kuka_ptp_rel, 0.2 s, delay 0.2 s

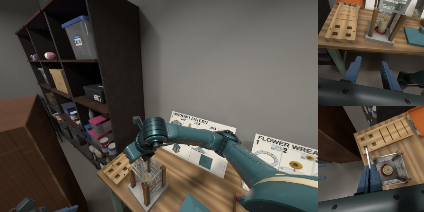R joints 64 38 -58 130 -127 97 56, 435 -95 285, 52 19 -83, 35 -94 0, 2. L joints 29 64 -53 119 -88 34 -41, 401 131 149, 28 -77 -57, -94 -34 -1, 42. Torso joints 465. Base. Head -26 23. Camera 112 -41 629, 83 -41 -39, -44 -90 0

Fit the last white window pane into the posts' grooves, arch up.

R: PTP_REL {A1 -2.14, A2 0.64, A3 -1.46, A4 0.07, A5 -2.68, A6 -1.94, A7 -0.11}
R: GRIP(0.3)
L: PTP_REL {A1 0.01, A2 0.00, A3 -0.01, A4 0.03, A5 -0.06, A6 0.00, A7 0.06}
